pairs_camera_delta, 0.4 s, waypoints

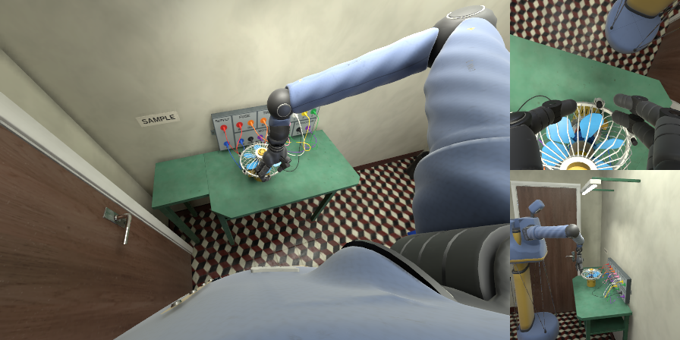R 83 17 808, 0 59 80, -88 39 -29, 56, tips 0 -40 165, 15 38 166, -15 39 166. Base. Head -12 53. Camera 853, 0 -60 -80

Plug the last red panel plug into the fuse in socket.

position x=+3 y=+33 z=+34 rotation rx=-0.7 ry=-0.3 rz=-0.3 thumb thumb_x=+0 thumb_y=+0 thumb_z=-1 index index_x=+0 index_y=+1 index_z=+0 middle middle_x=+0 middle_y=+0 middle_z=+0 | base forward=+0 left=+0 turn_left=+0.0
